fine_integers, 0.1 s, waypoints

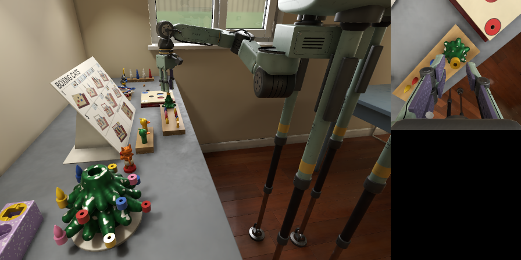R 644 -226 126, 0 0 -100, -49 -87 0, 34. Base. Camera 432 728 422, 7 -87 -48, -100 -9 1
64393,-22647,12618,-30374,7944,25,3400,0,0,0

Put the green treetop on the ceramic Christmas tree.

64412,-22682,10665,-30370,7947,8,3400,-33,-37,-2
